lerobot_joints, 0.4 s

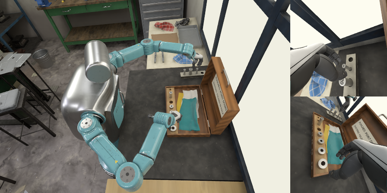R joints 101 50 -88 118 -102 57 -158, 493 -114 133, -1 0 -100, 64 77 0, 51, tips 15 14 125, 21 79 126, 4 80 126. L joints 96 42 -82 64 52 -75 64, 694 397 114, -1 0 -100, -78 -62 0, 32, tips 15 -24 124, 21 -70 125, 4 -70 126. Torso joints 223. Base. Camera 461 -613 1005, -13 63 -77, 99 5 -12
{"right_j1.pos": 101.5, "right_j2.pos": 49.7, "right_j3.pos": -88.2, "right_j4.pos": 118.2, "right_j5.pos": -102.3, "right_j6.pos": 56.9, "right_j7.pos": -157.7, "right_grip.pos": 53, "right_thumb_x.pos": 14.7, "right_thumb_y.pos": 13.9, "right_thumb_z.pos": 124.6, "right_index_x.pos": 20.6, "right_index_y.pos": 79.1, "right_index_z.pos": 126.0, "right_middle_x.pos": 4.2, "right_middle_y.pos": 79.9, "right_middle_z.pos": 125.7, "left_j1.pos": 96.1, "left_j2.pos": 41.8, "left_j3.pos": -81.7, "left_j4.pos": 64.1, "left_j5.pos": 51.6, "left_j6.pos": -74.9, "left_j7.pos": 64.0, "left_grip.pos": 33, "left_thumb_x.pos": 14.9, "left_thumb_y.pos": -23.6, "left_thumb_z.pos": 124.2, "left_index_x.pos": 20.9, "left_index_y.pos": -70.2, "left_index_z.pos": 125.0, "left_middle_x.pos": 4.2, "left_middle_y.pos": -70.2, "left_middle_z.pos": 125.6, "t1.pos": 222.9, "forward.pos": 0.0, "left.pos": 0.0, "turn_left.pos": 0.0}

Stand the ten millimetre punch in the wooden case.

{"right_j1.pos": 101.5, "right_j2.pos": 49.7, "right_j3.pos": -88.1, "right_j4.pos": 118.2, "right_j5.pos": -102.2, "right_j6.pos": 56.9, "right_j7.pos": -157.8, "right_grip.pos": 53, "right_thumb_x.pos": 14.8, "right_thumb_y.pos": 13.8, "right_thumb_z.pos": 124.6, "right_index_x.pos": 20.6, "right_index_y.pos": 79.3, "right_index_z.pos": 126.0, "right_middle_x.pos": 4.2, "right_middle_y.pos": 79.9, "right_middle_z.pos": 125.7, "left_j1.pos": 94.8, "left_j2.pos": 39.4, "left_j3.pos": -81.6, "left_j4.pos": 57.2, "left_j5.pos": 50.9, "left_j6.pos": -71.5, "left_j7.pos": 62.5, "left_grip.pos": 33, "left_thumb_x.pos": 15.2, "left_thumb_y.pos": -23.7, "left_thumb_z.pos": 124.0, "left_index_x.pos": 20.9, "left_index_y.pos": -70.0, "left_index_z.pos": 125.1, "left_middle_x.pos": 4.4, "left_middle_y.pos": -70.8, "left_middle_z.pos": 125.1, "t1.pos": 222.9, "forward.pos": -0.1, "left.pos": -0.1, "turn_left.pos": 0.0}
